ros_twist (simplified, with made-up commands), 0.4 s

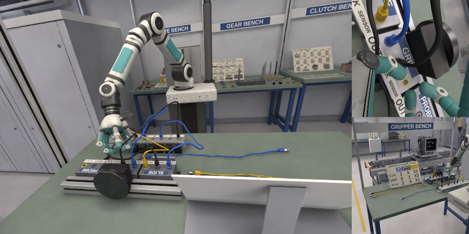R 679 -226 123, 57 17 -81, 29 -96 -1, 27, tips 0 -23 133, 113 -37 129, 12 17 133, -12 17 133, -109 -35 133. Base. Camera 1152 87 473, -90 -14 -41, -10 99 -11

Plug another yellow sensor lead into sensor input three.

twist: {linear: {x: -0.080, y: -0.052, z: 0.207}, angular: {x: -0.09, y: -0.04, z: 0.45}}
gripper: {position: 0.035}
thumb: {thumb_x: 0.000, thumb_y: -0.007, thumb_z: 0.000}
index: {index_x: -0.003, index_y: 0.001, index_z: 0.002}
middle: {middle_x: 0.006, middle_y: 0.007, middle_z: 0.000}
ring: {ring_x: -0.004, ring_y: 0.005, ring_z: 0.000}
little: {little_x: 0.000, little_y: 0.000, little_z: 0.000}
cmd_vel: {linear: {x: 0.000, y: 0.000}, angular: {z: 0.000}}
